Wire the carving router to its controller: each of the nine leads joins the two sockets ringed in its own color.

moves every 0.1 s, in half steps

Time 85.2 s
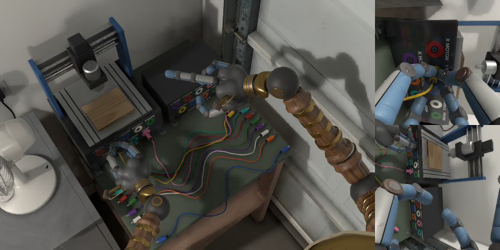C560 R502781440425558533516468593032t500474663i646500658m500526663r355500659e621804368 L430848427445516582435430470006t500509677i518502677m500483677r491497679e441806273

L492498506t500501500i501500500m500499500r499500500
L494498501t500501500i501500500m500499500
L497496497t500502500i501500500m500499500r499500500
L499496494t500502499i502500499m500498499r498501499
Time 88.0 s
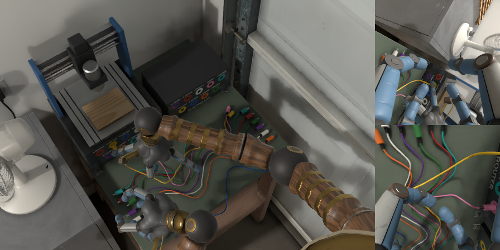C560 R465854415500600499520501598014t500483663i648500656m500517663r356500660e563787380 L451821361427559534436458436062t500541679i540500679m500459678r459500679e465826252

R502512499
R503538503
R504558505i499501501
R507566506
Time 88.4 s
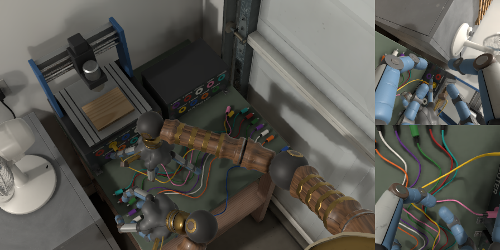C560 R464861416497600500519500598014t500483663i654498649m500517663r356500660e563789378 L451821361427559534436458436062t500541679i540500679m500459678r459500679e465826252

R507566506499502494500i493503507e481500491
R509568505
R508556508i484504514
R502532504i487503511
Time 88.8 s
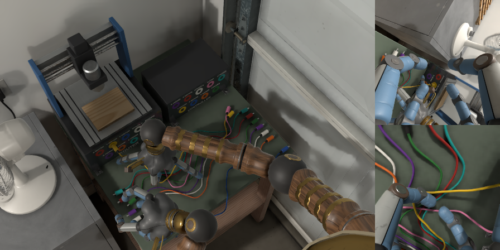C560 R465873417499600500519500598013t500484663i643501660m500517663r356500660e562792376 L450821362427559534436458436062t500541679i540500679m500459678r459500679e465826252

R501512497t500494500i491502507m500506500
R503504492t500487501m500511500
R502502490t500484501i498500502m500511500
R500502489t500485502i497499502m500510501
